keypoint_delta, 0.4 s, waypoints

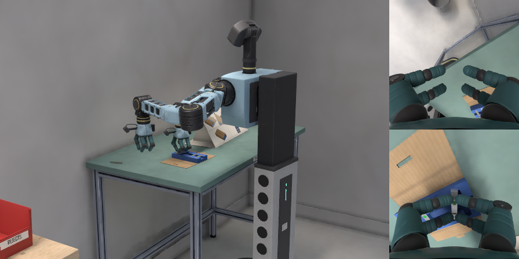R -70 799 2611, 0 100 0, -45 0 89, 2, tips 19 -9 109, 19 9 109, -19 9 110, -19 -8 110. L -224 705 2317, 0 100 0, -39 0 92, 25, tips 19 21 109, 19 -21 108, -19 -21 109, -19 21 109. Base. Camera 1684, 0 25 97, 100 1 0

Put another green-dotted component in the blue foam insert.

R500496500498500504502500496t500504497i500494496m500495496r500504496 L499501500499499504502499495t500500500i500500500m500500500r500500500 B500500500
